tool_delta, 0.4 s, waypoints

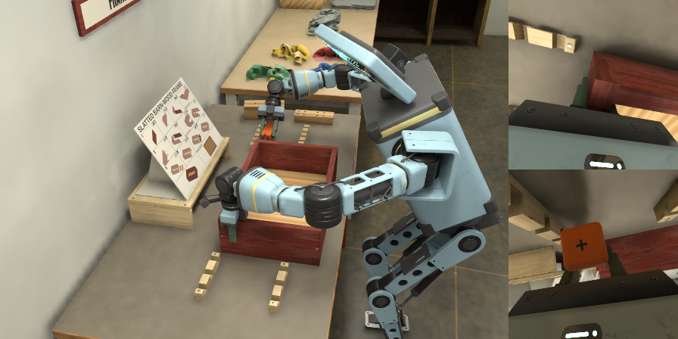R 20 1042 1865, -20 62 -76, 97 1 -24, 42. L -100 1045 1219, -1 100 0, 24 0 97, 19. Base. Camera 1117, -2 55 84, 100 3 0

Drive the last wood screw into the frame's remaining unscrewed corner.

R490500512499499500490 L500507500499500499481 B500500500
